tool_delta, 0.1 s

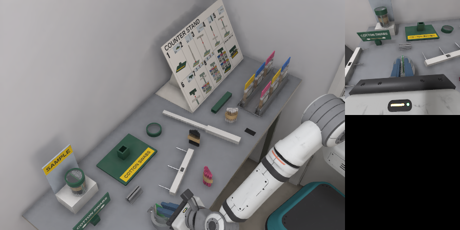R -37 994 508, -69 53 49, 58 0 82, 10. Camera 1827, -1 75 66, 100 1 0

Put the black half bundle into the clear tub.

R503500498500500500506
